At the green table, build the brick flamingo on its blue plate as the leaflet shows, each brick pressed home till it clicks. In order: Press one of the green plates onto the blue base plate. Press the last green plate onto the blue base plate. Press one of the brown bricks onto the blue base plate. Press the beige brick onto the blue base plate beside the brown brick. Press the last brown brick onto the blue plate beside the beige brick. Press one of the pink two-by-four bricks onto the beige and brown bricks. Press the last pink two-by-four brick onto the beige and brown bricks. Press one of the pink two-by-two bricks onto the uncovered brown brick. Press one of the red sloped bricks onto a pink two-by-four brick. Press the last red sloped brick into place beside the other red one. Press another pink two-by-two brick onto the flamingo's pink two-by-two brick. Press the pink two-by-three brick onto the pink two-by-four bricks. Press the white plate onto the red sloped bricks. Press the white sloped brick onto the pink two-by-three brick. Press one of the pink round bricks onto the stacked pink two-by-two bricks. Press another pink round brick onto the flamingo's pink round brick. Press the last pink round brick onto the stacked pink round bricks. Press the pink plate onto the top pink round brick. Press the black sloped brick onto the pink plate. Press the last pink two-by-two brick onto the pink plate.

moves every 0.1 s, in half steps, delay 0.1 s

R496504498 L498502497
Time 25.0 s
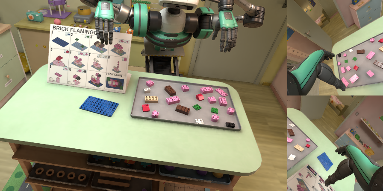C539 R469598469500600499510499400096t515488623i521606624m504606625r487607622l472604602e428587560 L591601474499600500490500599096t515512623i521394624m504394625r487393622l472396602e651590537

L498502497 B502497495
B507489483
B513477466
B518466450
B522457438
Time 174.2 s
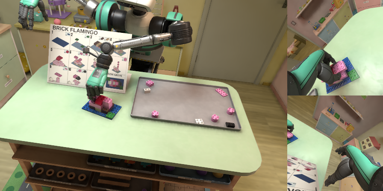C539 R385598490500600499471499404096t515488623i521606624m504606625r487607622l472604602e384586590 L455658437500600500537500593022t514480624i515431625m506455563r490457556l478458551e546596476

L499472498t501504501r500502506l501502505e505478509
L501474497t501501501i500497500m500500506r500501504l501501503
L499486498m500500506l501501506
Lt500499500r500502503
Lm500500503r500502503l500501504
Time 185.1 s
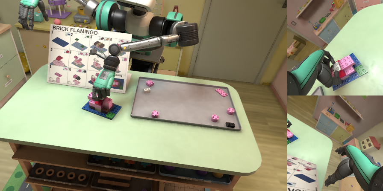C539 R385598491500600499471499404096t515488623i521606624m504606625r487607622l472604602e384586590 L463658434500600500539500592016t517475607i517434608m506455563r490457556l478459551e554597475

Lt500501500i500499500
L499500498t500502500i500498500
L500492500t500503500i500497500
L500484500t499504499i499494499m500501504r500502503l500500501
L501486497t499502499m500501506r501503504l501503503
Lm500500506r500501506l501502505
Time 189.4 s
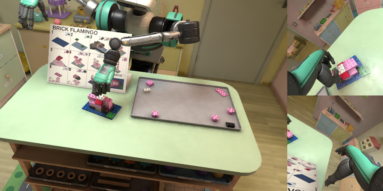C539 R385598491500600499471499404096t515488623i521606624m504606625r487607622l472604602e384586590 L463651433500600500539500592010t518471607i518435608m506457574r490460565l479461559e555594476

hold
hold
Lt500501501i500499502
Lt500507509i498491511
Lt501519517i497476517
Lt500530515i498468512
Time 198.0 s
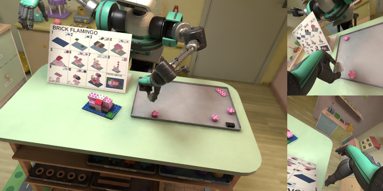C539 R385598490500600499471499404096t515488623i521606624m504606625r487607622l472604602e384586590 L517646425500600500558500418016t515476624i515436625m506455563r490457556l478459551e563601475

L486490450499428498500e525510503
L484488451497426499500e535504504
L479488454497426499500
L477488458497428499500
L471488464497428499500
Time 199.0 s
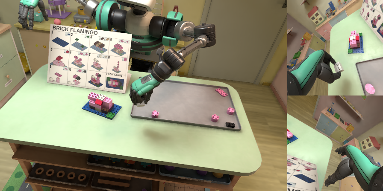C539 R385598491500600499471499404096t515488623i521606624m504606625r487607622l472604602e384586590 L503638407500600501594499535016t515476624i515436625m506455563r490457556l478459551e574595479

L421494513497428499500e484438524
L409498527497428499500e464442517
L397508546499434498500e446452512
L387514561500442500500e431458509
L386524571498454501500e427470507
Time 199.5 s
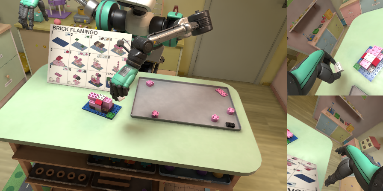C539 R385598490500600499471499404096t515488623i521606624m504606625r487607622l472604602e384586590 L479637416500600500559499581016t515476624i515436625m506455563r490457556l478459551e563583482

L392532577498464501500e423478507
L399540577500474500500e420482511
L407544575500482500500e424492509
L429550560500490500500e450516495
L454550540501494502500e472532484
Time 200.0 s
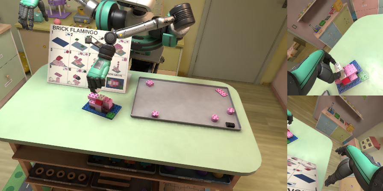C539 R385598491500600499471499404096t515488623i521606624m504606625r487607622l472604602e384586590 L455647435501600499540500591016t515476624i515436625m506455563r490457556l478459551e544582483

L480534517e487524487
L493516504e500508496
hold
hold
hold
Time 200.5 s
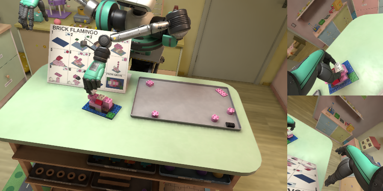C539 R385598491500600499471499404096t515488623i521606624m504606625r487607622l472604602e384586590 L452651438500600500539500592016t515476624i515436625m506455563r490457556l478459551e542585481

hold
L500512500
L499520503e506510494
L498522501e505518490
L499518498e504516491
hold
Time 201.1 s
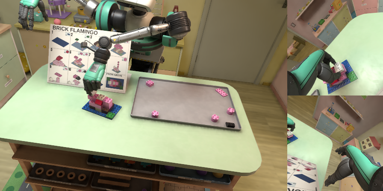C539 R385598490500600499471499404096t515488623i521606624m504606625r487607622l472604602e384586590 L452654438500600500539500592016t515476624i515436625m506455563r490457556l478459551e543589479

L500508500
hold
hold
hold
L501514497
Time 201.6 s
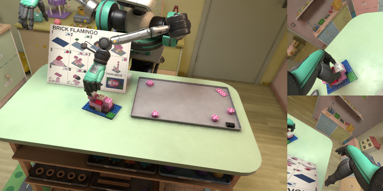C539 R385598490500600499471499404096t515488623i521606624m504606625r487607622l472604602e384586590 L452654438500600500539500592015t515475624i515436625m506455563r490457556l478459551e543589479

L501520497
L501526497
L501530497
L501528497
hold
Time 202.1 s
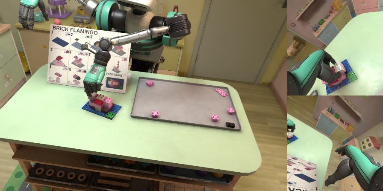C539 R385598491500600499471499404096t515488623i521606624m504606625r487607622l472604602e384586590 L452655438499600499539501592015t515475624i515435625m506455563r490457556l478459551e543590479

hold
L501514497t502475492i504524491
L501502497t500491498i501509498
L501502497t500501500i500499500
Lt500501500
L502502499t500501500i500498500
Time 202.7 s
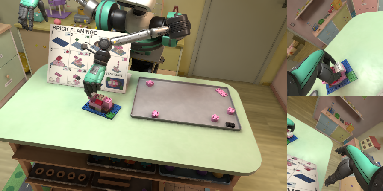C539 R385599490500600499471499404096t515488623i521606624m504606625r487607622l472604602e384586590 L452655438500600500539500592018t515478624i515434625m506455563r490457556l478459551e543590479

L501498497t500501500i500498500
L501480497t500504500i500495500m500500502r500501501l500501501
L504460495500504500500t500508500i500489500m500501506r500501502l500501504
L533454492500516500500t500512500i500486500m500502507r500502506l500501503e548478506
L566460486500530500500t500508500m500501507r500501504l501501506e588486503
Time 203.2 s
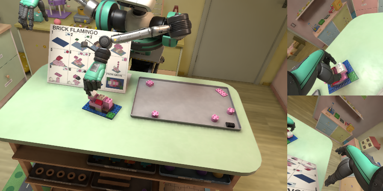C539 R385598490500600499471499404096t515488623i521606624m504606625r487607622l472604602e384586590 L453649438500600500541500591029t515484624i515424626m506456567r490458558l478460554e547587479

L596484481500544500500m500500505r500501506e621508499
L612506477502552499500m500499504r500501505l501501504e635528503
L617532476503554501500r500501503e632550506
L613542478503554501500r500500502e618558513
L611552479502554499500e602562518
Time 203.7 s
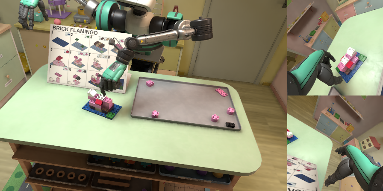C539 R385598490500600499471499404096t515488623i521606624m504606625r487607622l472604602e384586590 L479649433500600500574500567039t515490624i515417625m506456574r490460565l479461559e578596480

L610554478500554500500e590560525
L610550478500554500500
L613544478502554499500
L615530477502554499500
L610518478500552500500
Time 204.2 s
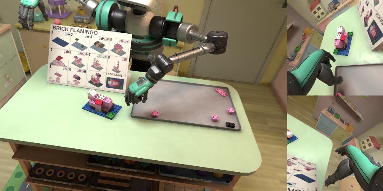C539 R385598491500600499471499404096t515488623i521606624m504606625r487607622l472604602e384586590 L508660428500600500596500527039t515490624i515417625m506456574r490460566l479461560e596611486

L587518482500544500500
L560524487500532500500e507508503
L530520491
L510510494501506497500
L501504497
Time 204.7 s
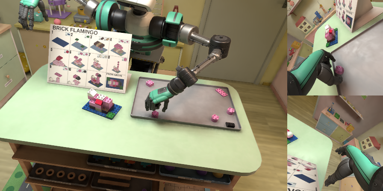C539 R385598490500600499471499404096t515488623i521606624m504606625r487607622l472604602e384586590 L525664425499600500600501499039t515490624i515417625m506456574r490460566l479461560e599614488

hold
L499504498500500500500
hold
hold
L495506496t500495500i500505500
L493510492
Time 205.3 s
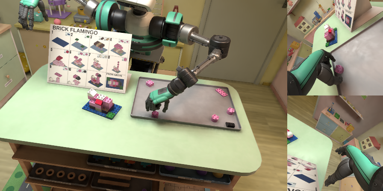C539 R385598490500600499471499404096t515488623i521606624m504606625r487607622l472604602e384586590 L525664425500600500600500499037t515489624i515418625m506456574r490460566l479461560e598614487

L495522491i500505500
L497530495t500496500i500505500
L498530497i500505500
L499522498t500496500i500505500
Lt500496500i500505500
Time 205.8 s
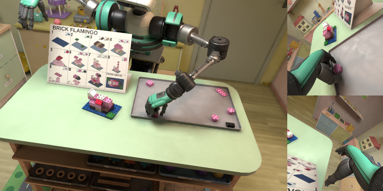C539 R385598490500600499471499404096t515488623i521606624m504606625r487607622l472604602e384586590 L524670424500600500600500498027t515483624i515427625m506456574r490460566l479461560e597616486

Lt500496500i500505500
L501504497t500496500i500506500
Lt500495500i500506500
Lt500495500i500506500
L499504498t500499500i500502500
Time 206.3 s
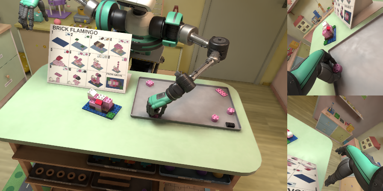C539 R385598490500600499471499404096t515488623i521606624m504606625r487607622l472604602e384586590 L524670424500600500600500498018t515477625i515434626m506456574r490460566l479461560e597616486

Lt500493498i501508497m500500499r500500499l500500499
Lt501486496i502515495m500500497r500500497l500500497
Lt502481495i503518494l501500497
Lm500500497r500500497l501499497
L499498498t501481495m500500497r500500497l501499497
L499480498m500500497r500500497
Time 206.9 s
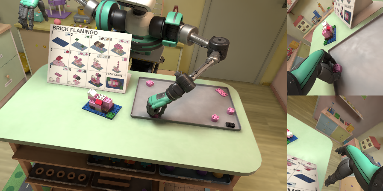C539 R385598490500600499471499404096t515488623i521606624m504606625r487607622l472604602e384586590 L524670424500600500600500499016t515476624i515435625m507456571r490460562l479461556e597616486

L496460498500496500500m500500497r500500497l500500498
L475454501500476500500
L451460504500454500500m500500497r500499497l500499498e509468511
L434474507500440500500
L430484507499434498500m500500497
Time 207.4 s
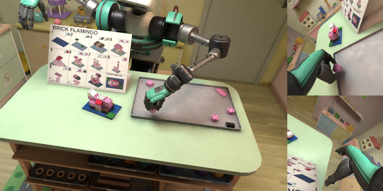C539 R385598490500600499471499404096t515488623i521606624m504606625r487607622l472604602e384586590 L518660425500600500598500520016t515476624i515435625m507456566r490459558l479460552e598610488

L427486507500430500500t502482495m500500497r499499499l500499499
L427476507500430500500
L427468507500430500500e458440488
L429464506500430500500m500499500r500499499
L429462506498428501500
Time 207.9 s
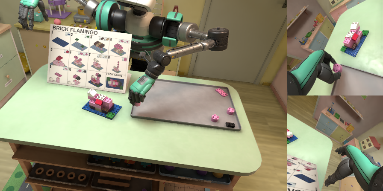C539 R385598490500600499471499404096t515488623i521606624m504606625r487607622l472604602e384586590 L499653427501600500569500572016t515476624i515435625m507456563r490458557l478458551e588598484

L427464507498428501500
L426470505498430501500e399446484
L427476507500430500500e388452488
L430488507500432500500e385460495
L431498506500434500500
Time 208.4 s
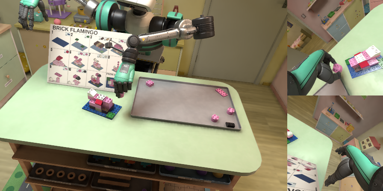C539 R385598490500600499471499404096t515488623i521606624m504606625r487607622l472604602e384586590 L481645430500600500514500599016t515476624i515435625m507455563r490458556l478458551e562587480

L444510504500446500500
L458520504500460500500
L478514502500478500500
L493508500
hold
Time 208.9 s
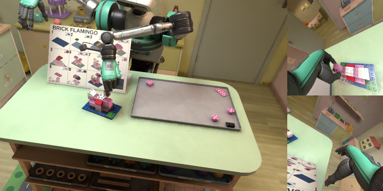C539 R385599490500600499471499404096t515488623i521606624m504606625r487607622l472604602e384586590 L470646431500600500478500598016t515476624i515435625m507455563r490458556l478458551e545587480

hold
hold
hold
L499516498
L501530497
L502536499
